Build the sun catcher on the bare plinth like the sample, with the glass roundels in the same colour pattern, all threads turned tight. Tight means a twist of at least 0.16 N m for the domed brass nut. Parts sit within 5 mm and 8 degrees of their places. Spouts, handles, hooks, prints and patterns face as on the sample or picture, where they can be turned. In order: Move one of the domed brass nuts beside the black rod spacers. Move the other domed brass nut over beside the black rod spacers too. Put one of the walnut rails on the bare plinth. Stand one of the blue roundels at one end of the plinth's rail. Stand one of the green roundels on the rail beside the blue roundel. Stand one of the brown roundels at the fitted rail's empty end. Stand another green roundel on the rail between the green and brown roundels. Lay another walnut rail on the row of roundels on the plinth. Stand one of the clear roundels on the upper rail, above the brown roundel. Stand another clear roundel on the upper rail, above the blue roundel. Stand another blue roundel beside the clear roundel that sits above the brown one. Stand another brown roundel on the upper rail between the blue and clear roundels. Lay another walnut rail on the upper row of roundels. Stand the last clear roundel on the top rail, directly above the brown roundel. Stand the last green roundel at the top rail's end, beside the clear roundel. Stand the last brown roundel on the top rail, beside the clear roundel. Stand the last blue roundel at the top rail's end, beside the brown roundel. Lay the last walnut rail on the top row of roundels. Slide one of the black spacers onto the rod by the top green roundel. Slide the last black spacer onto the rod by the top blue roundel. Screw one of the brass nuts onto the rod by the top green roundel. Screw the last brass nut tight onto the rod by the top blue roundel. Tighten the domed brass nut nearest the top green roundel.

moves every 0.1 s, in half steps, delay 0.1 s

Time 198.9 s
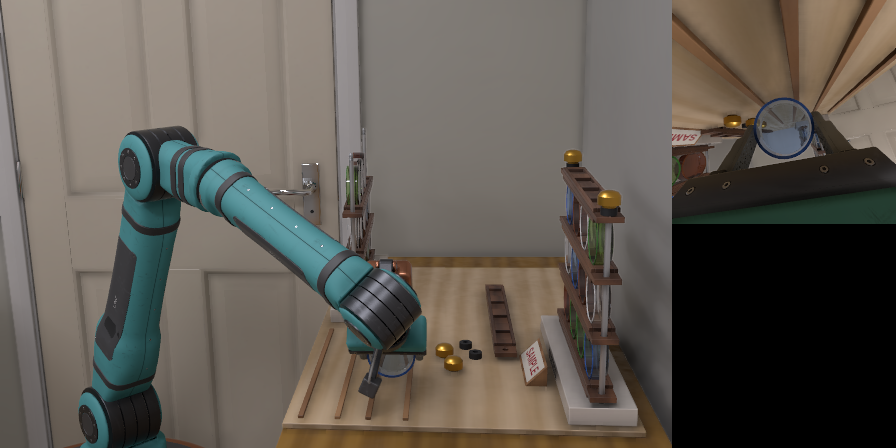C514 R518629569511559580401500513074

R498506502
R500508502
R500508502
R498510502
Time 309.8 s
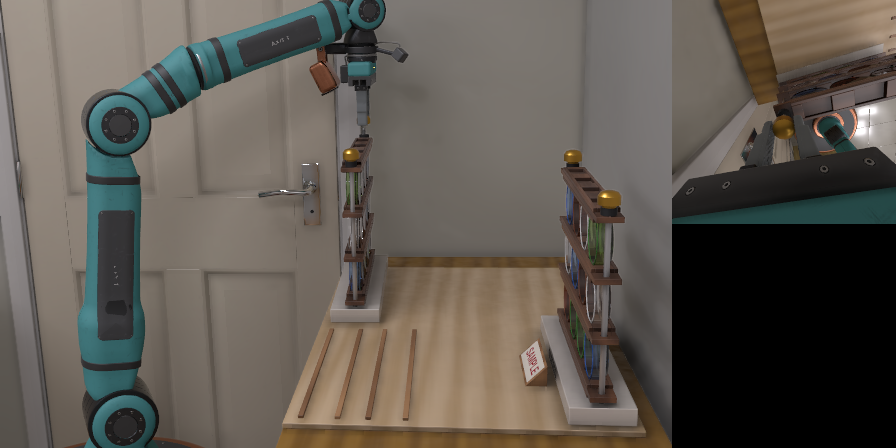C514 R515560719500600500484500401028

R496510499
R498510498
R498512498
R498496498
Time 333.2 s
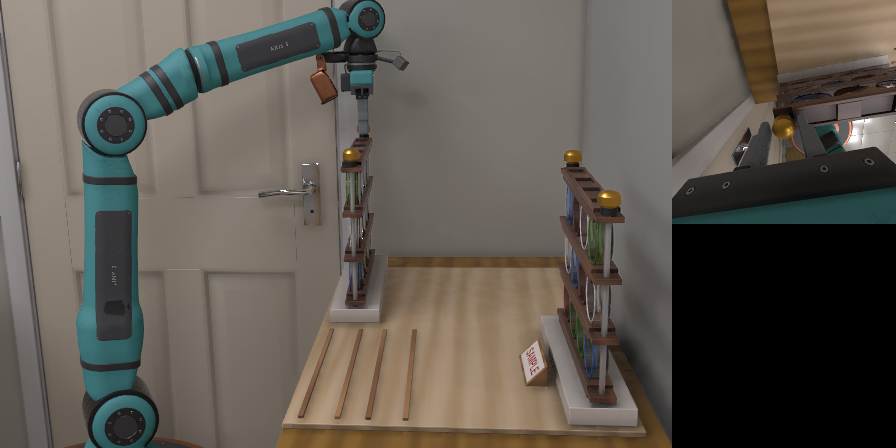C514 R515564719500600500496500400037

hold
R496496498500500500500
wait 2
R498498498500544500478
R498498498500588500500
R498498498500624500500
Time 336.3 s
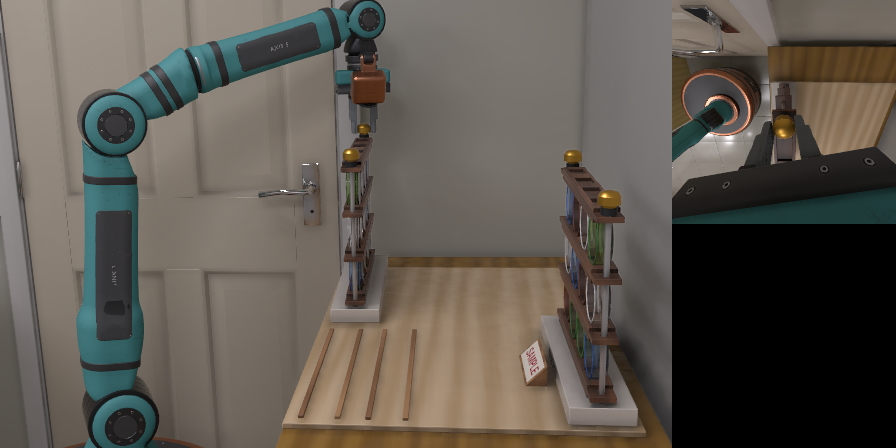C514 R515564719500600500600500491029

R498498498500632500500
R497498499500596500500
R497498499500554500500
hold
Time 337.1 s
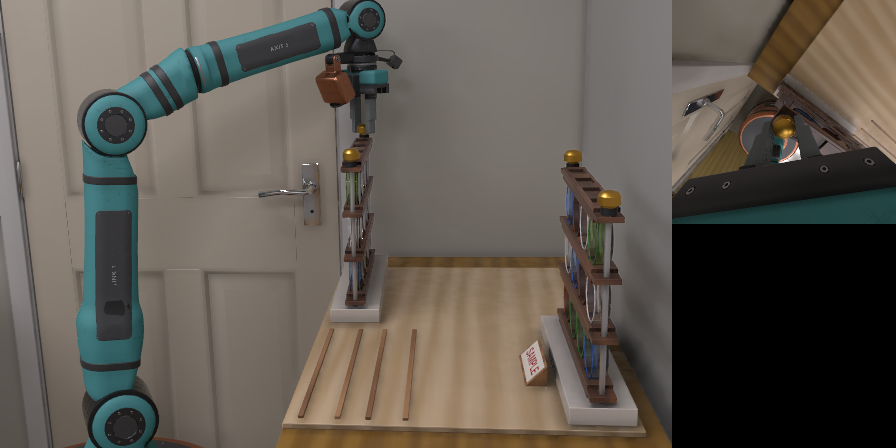C514 R514564719500600500569500428029

R497498500500412500508
R497498500500378500500
R496498498500366500500
R496498497500364500500
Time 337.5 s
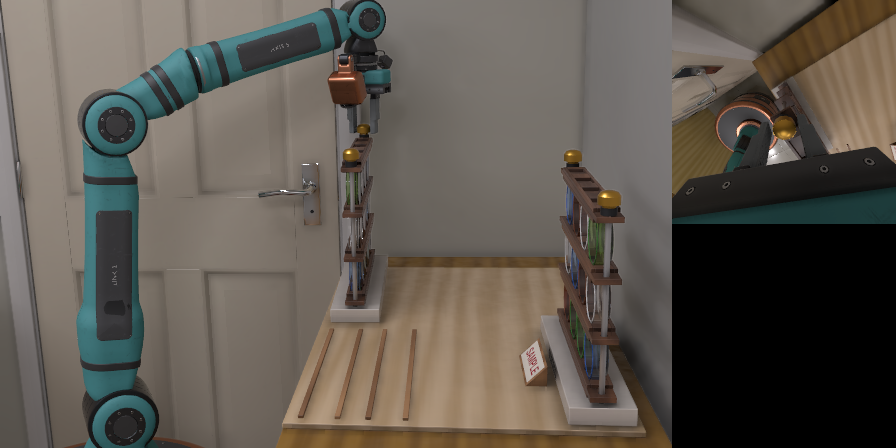C514 R515564719500600500597500475037

R497498497500362500500
R498498498500362500500
R496496497500362500500
R496496499501362498500
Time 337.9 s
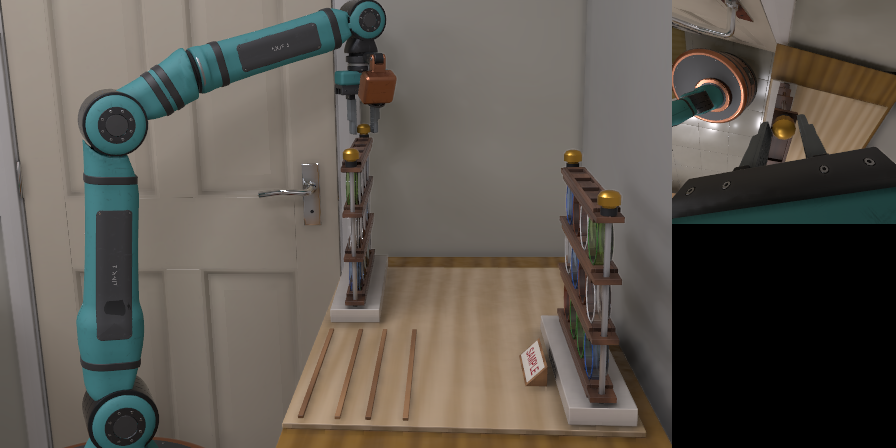C514 R515564719499600500586501550037

R497496498501362498500
R496498499501362499500
R497498500500362500500
R497498499500362500500
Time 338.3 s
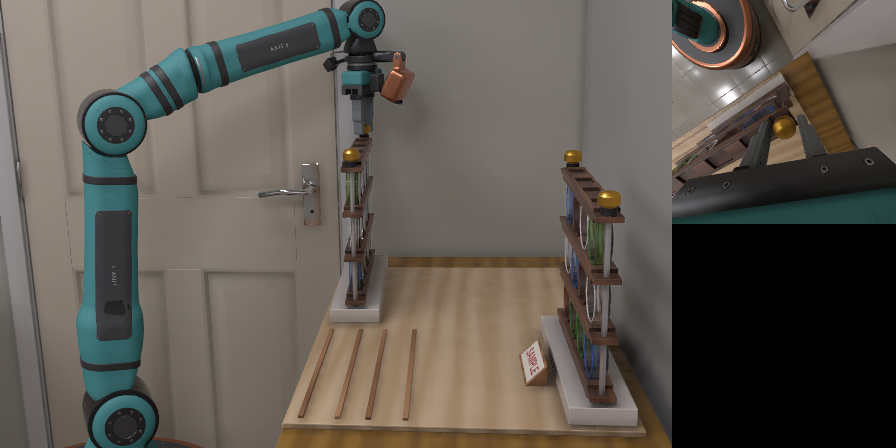C514 R514564719500600500526500597037

R498498499500362500500
R498498498500362500500
R496498498500362500500
R496496499500362500500
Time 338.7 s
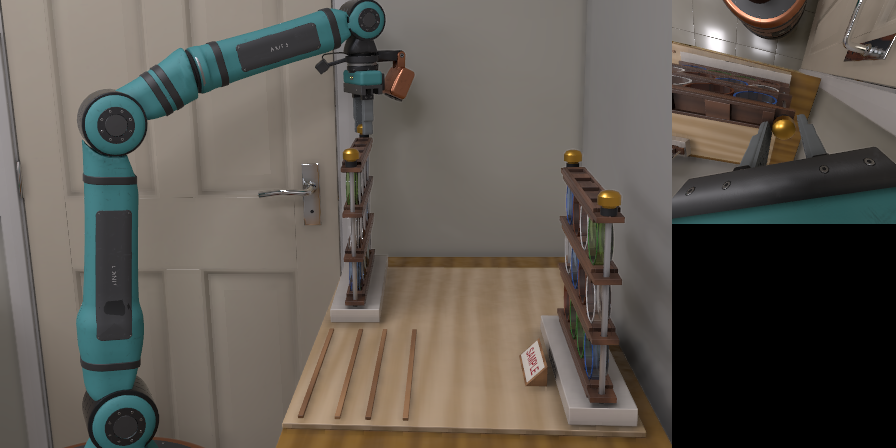C514 R515564719500600499450500587037

R497496498502362501500
R498496499502362501500
R499498498500362500500
R497498499500362500500
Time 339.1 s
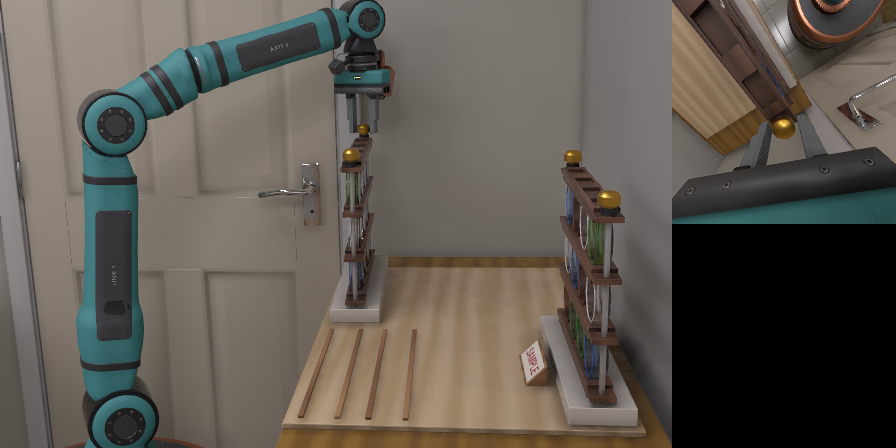C514 R515564719500600500404500527037

R496498499500362500500
R496498498500362500500
R498498498500362500500
R498496499500362500500
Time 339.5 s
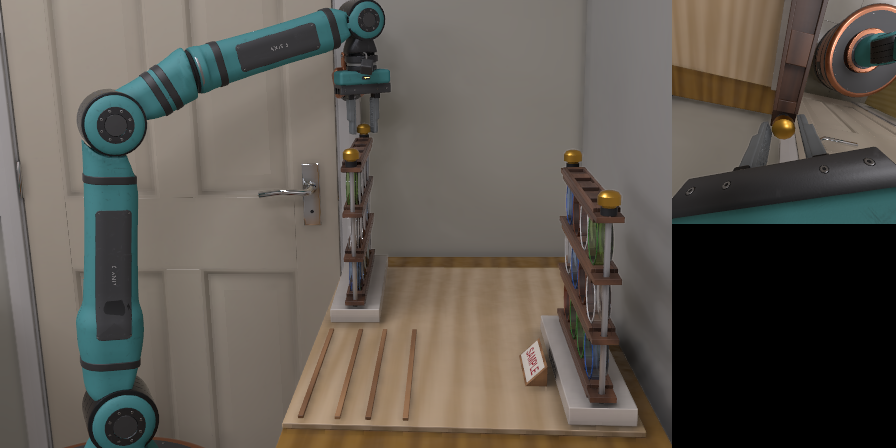C514 R514564719500600500413500451037

R498496499500370500500
R497498500500406500500
R496498498500448500500
hold
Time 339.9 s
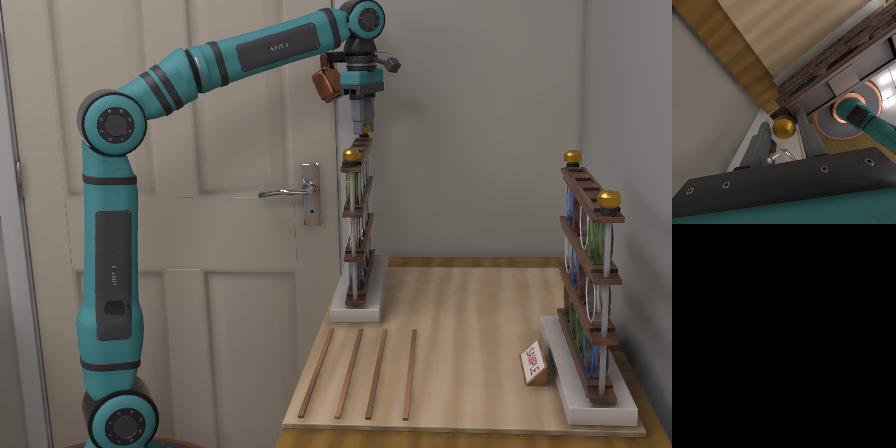C514 R515564719500600500455500411037

hold
hold
hold
R497498499500544500478
R499498498500586500500
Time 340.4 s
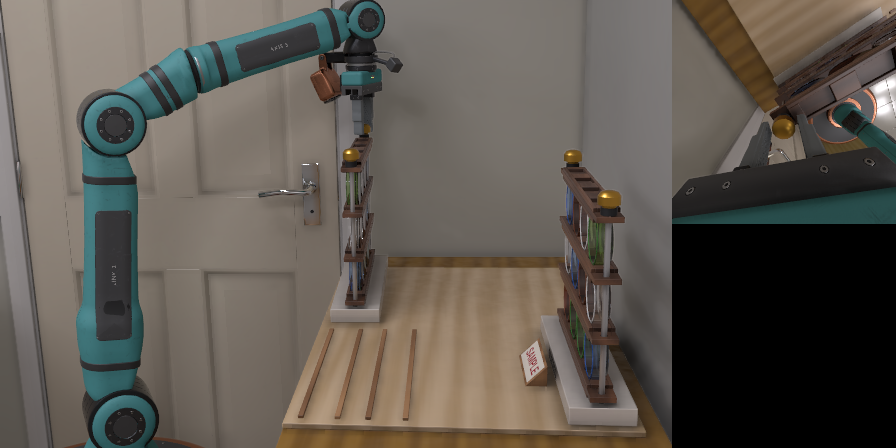C514 R514564719500600500456500410037

R499498498500622500500
R499498498500634500500
R496496499500636500500
R497496498501638498500
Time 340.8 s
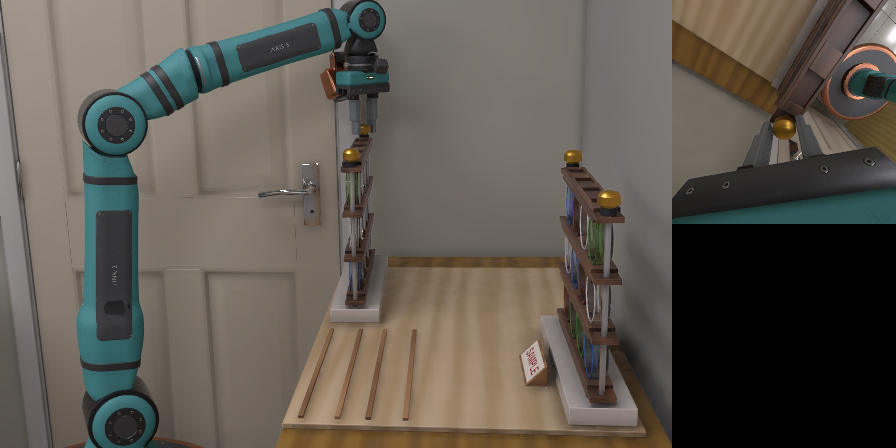C514 R515564719500600500411500455029

R496496499501638498500
R498496500500638498500
R498496498500638500500
R498496498500638500500
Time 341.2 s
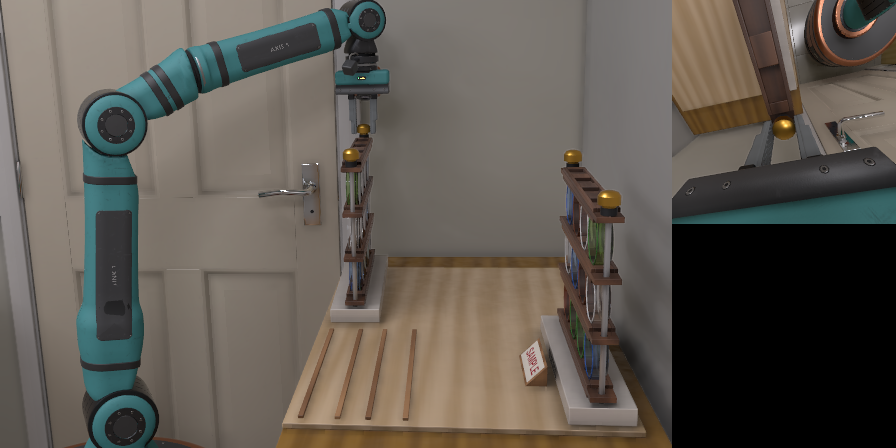C514 R515564719500600500405500530029

R497496499500638500500
R497498499499638498500
R499498499499638499500
R498498499500638500500
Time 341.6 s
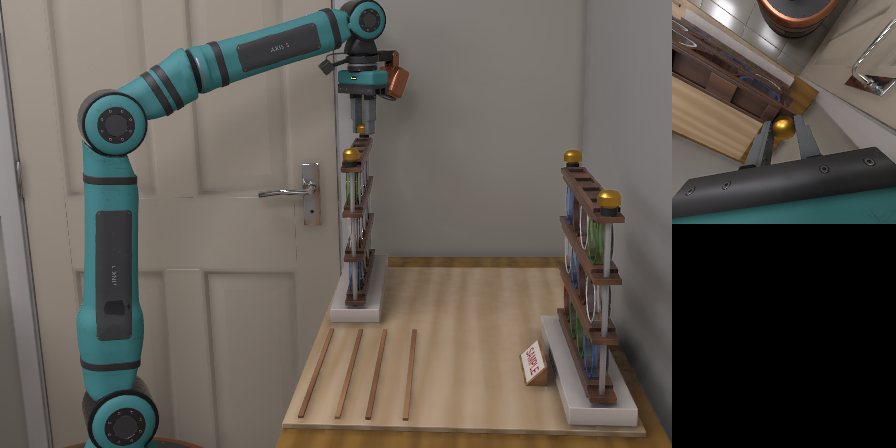C514 R514564719500600500454500589029

R498498499500638500500
R498498498498638500500
R498498498498638500500
R498498498498638500500
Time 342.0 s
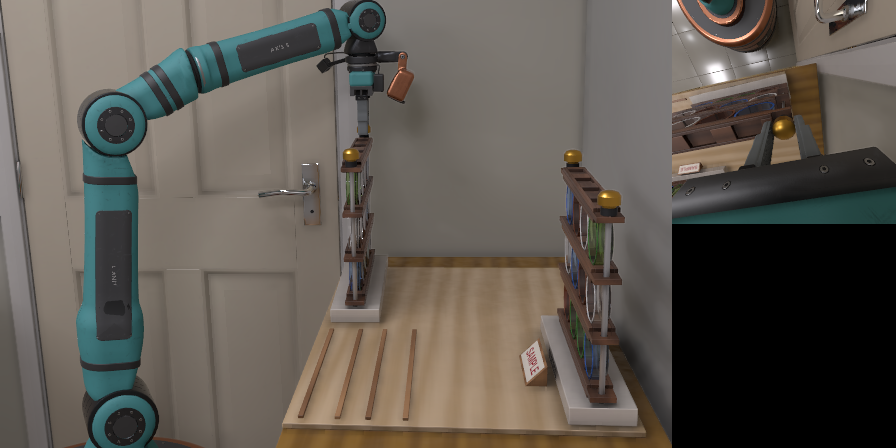C514 R514564719500600500529500596029

R497498499499638498500
R499498498499638498500
R497498497499638499500
R497498498500638500500
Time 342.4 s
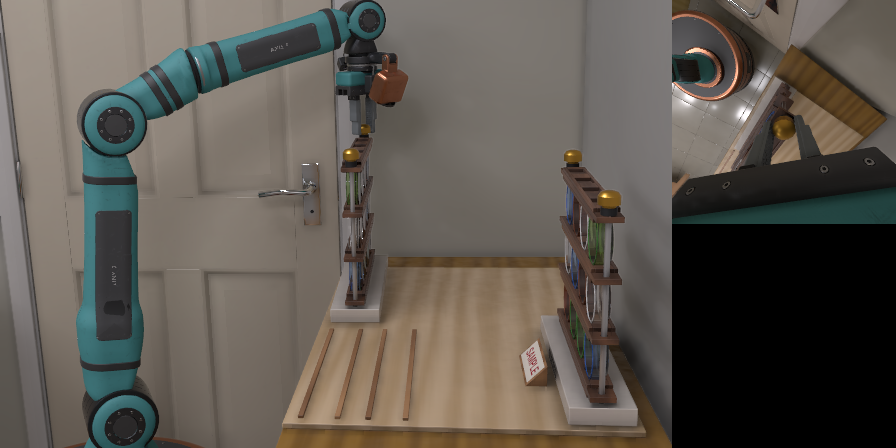C514 R515564719500600500588500547029

R496498498500638500500
R496498497500638500500
R498498498500638500500
R498498498500632500500
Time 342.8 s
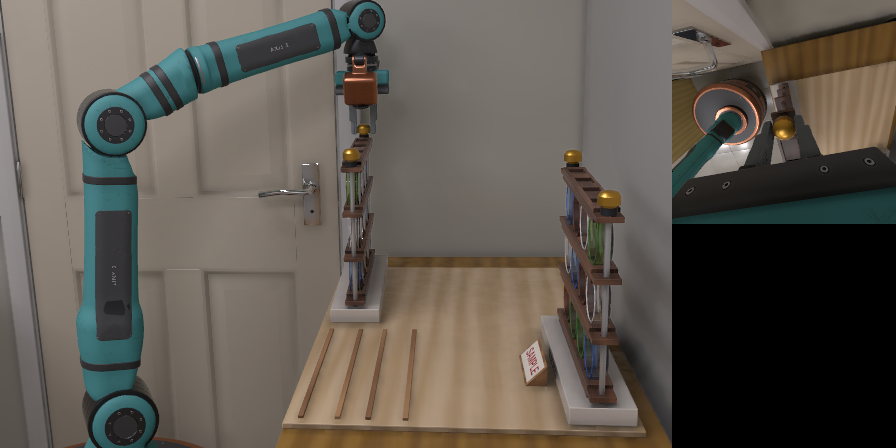C514 R515564719500600500596500472029

R497498497500596500500
hold
hold
hold
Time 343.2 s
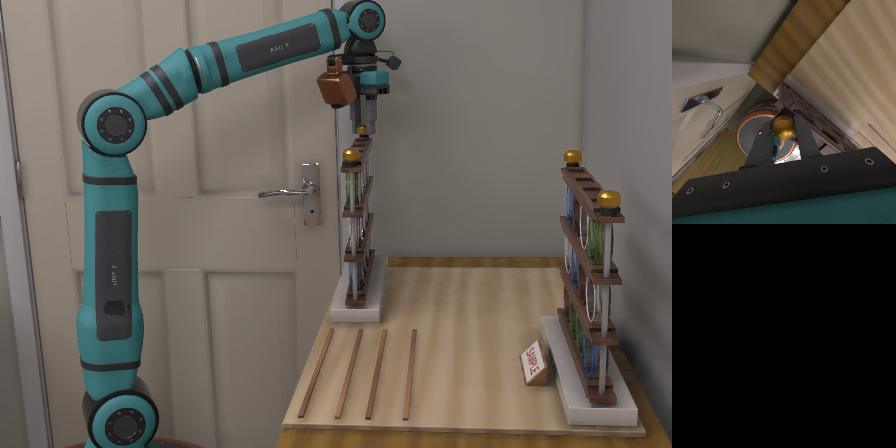C514 R515564719500600500570500429029

hold
R497498497500500500500
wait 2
R497496497500454500510
R497496497500410500508
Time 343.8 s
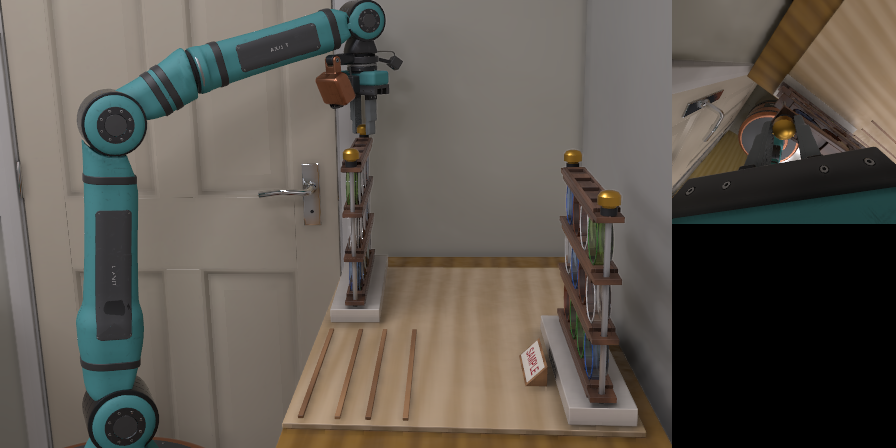C514 R515564719500600500569500428029

R497496500500372500500
R497498500500360500500
R497498499500358500500
R498498499500358500500
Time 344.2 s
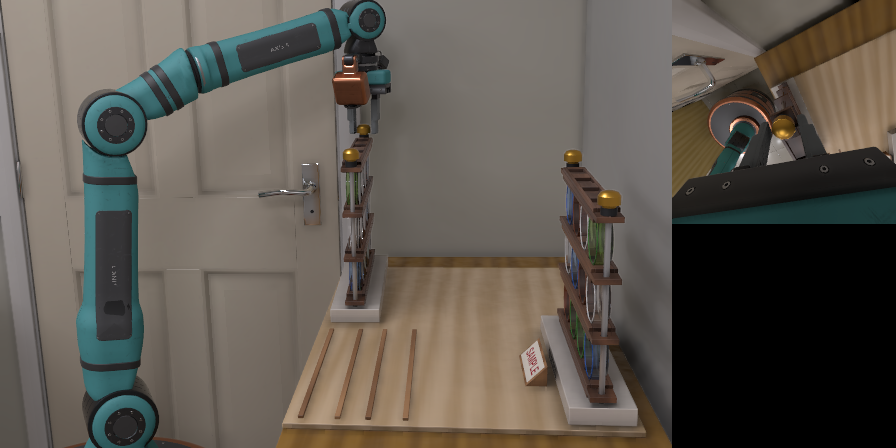C514 R515564719500600500599500487037

R496496498500358500500
R496496499500358500500
R496496499500358500500
R497498498501358498500
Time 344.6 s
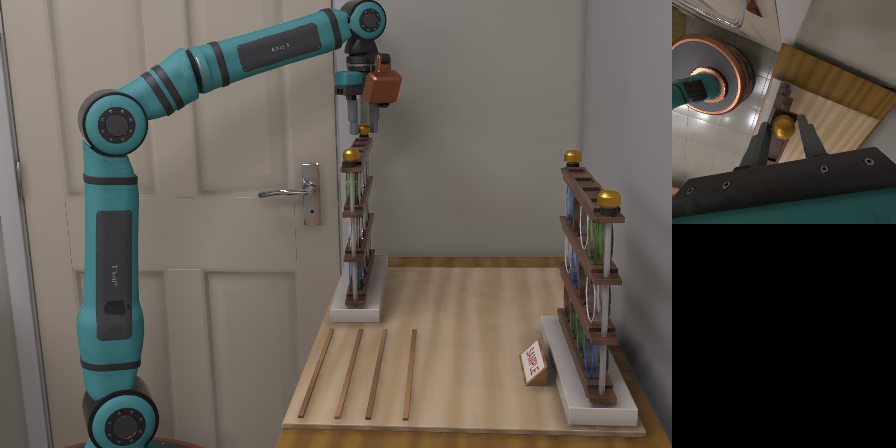C514 R515564719499600500578501562037

R497498500501358499500
R497498499502358499500
R497496499500358500500
R498496498500358500500
